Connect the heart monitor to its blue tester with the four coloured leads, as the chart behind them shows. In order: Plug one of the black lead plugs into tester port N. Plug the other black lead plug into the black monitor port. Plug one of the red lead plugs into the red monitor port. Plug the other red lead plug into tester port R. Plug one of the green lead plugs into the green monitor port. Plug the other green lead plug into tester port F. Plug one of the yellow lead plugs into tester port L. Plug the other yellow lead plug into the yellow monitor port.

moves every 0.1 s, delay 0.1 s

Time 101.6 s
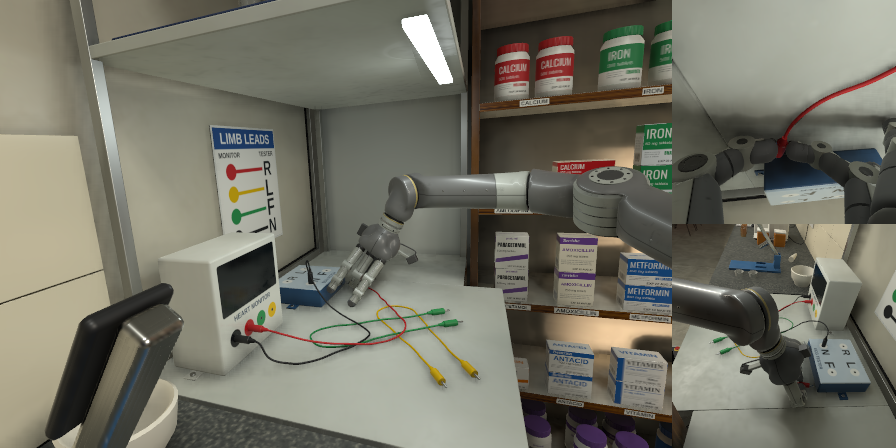C511 R508586478450586509463489408007t500481657i530616664m500512658r470610668e616528406

Rt500505499i500492505m500494498r500496502
Rt500503499i500496503m500497499r500499501
Rt500500499i500501499m500500499r500501499
R500501501t500498499m500502499
Rt500497500r500502499
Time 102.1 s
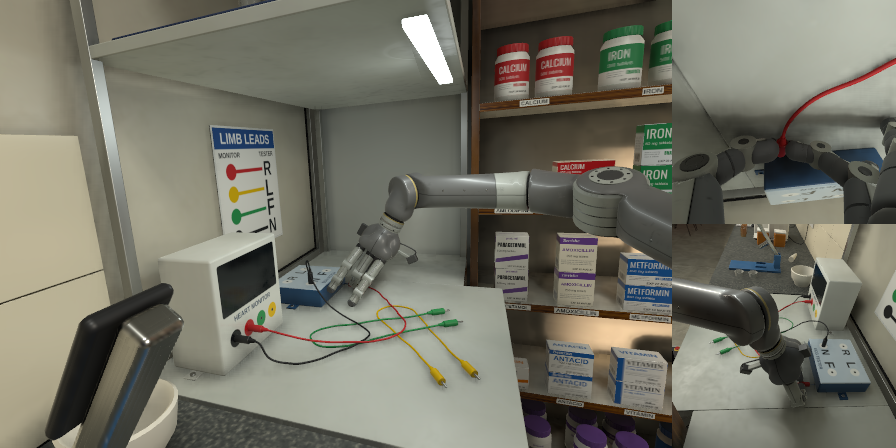C511 R508586478450586509463488408007t500482657i530615664m500512658r470608669e616528406

Rt500498500
Ri500499501
R500500500501500500500
Rt500501500
R501500499i500499501
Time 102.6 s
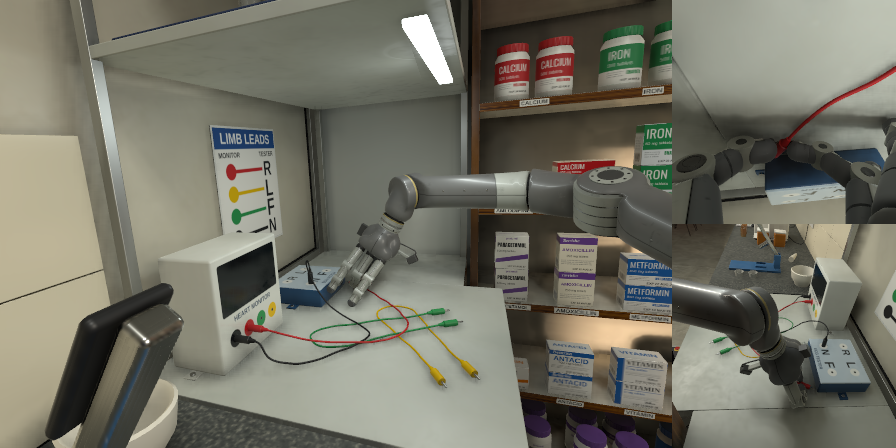C511 R508586478450586510462489408010t500480657i530616663m500513658r470610668e616528406

R502500499
hold
R501501500i500499501
hold
hold
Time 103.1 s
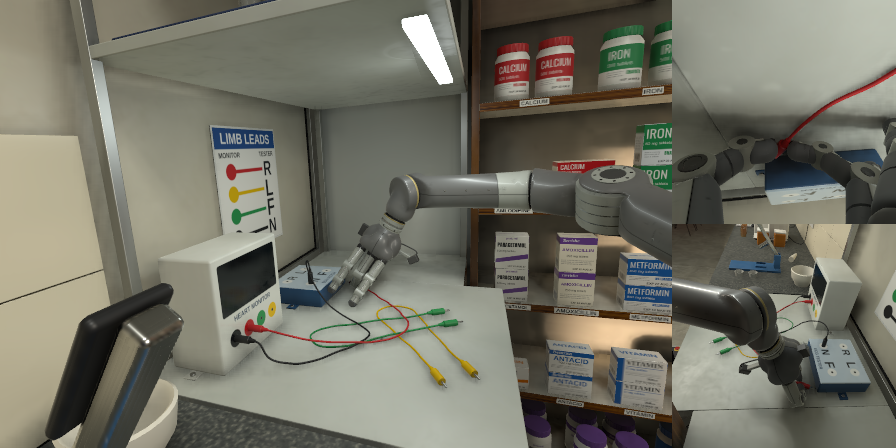C511 R508586478450586510462489408009t500481657i530617663m500514658r470610668e617528406

hold
R499501500i500498502
Rt500504501i500507494m500499502r500515489
R499501500t500505501i500508494m500498502
R499501500t500500501m500501502
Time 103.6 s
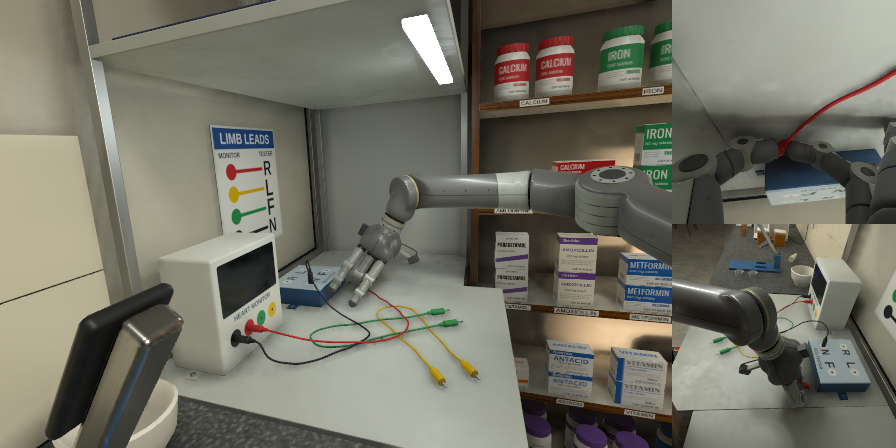C511 R508586478450586510462489408009t500482657i530619661m500514659r470617663e617528406

Rt500501499i500502499m500497498r500502498
Rt500501499i500494505m500495496r500497503
Rt500504499m500494497r500494505
Rt500504499m500494497r500492506
Rt500505498i500497502m500493497r500493505
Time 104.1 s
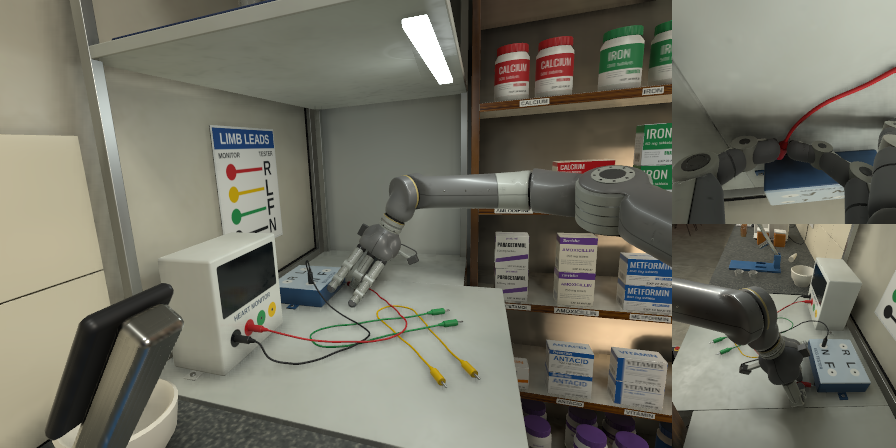C511 R508586478450586510462489408006t500484657i530618663m500513659r470620661e617528406

Ri500497502m500492496r500492506
Rt500506497i500497502m500491496r500492505
R500500501i500497503m500490495r500492505
R502498501t500507497i500497503r500493504
R504494500t500508496i500496503m500488494r500492504
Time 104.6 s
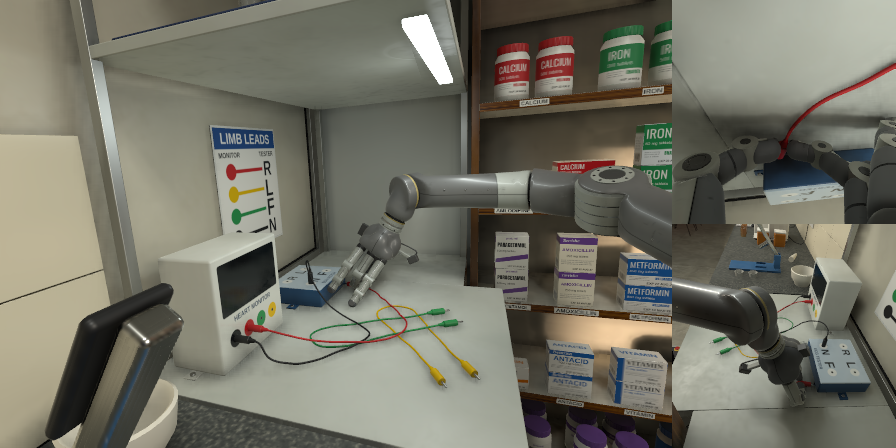C511 R508586478450586509463488408006t500484657i530615665m500513660r470607670e616528406

R506490498i500495503r500492504e509495499
R509486497i500496503m500489494r500492504e511494499
R510485496t500505497i500498501m500493496r500494503
R509486496t500504498m500494497r500495503
R506490497i500501499
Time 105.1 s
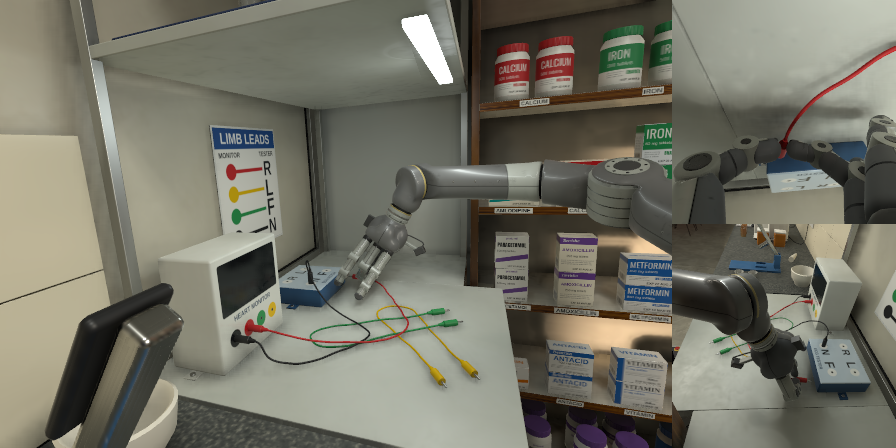C511 R512580476450586510462489408005t500484658i530606671m500513660r470597675e621525405

R503496499
R501499500
hold
hold
R503492496499502501500
R506484492498505502500
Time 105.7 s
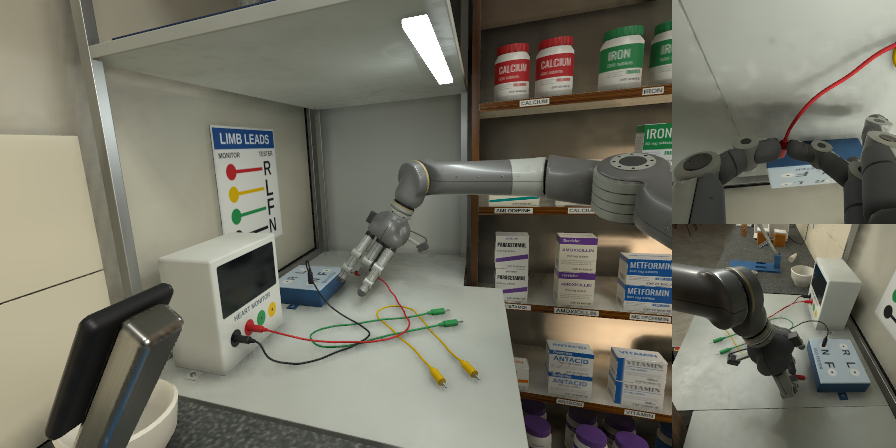C511 R514578476450586510462489408005t500484658i530603673m500513660r470595676e623523405

R509477488495509503500
R510475486492514504500
R509474483490520506500
R507474481487524508500t500505497m500492496e526485490
R502478483484527510500t500506496m500491495
